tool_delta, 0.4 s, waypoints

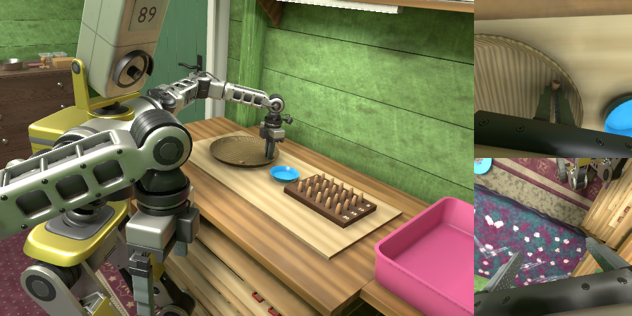R -79 382 399, 0 100 0, 23 0 97, 110. L 161 606 1298, -3 100 -2, 41 0 -91, 9. Base. Camera 636, 3 43 90, 100 -6 0

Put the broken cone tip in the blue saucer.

R499500500 L513517460500500490498
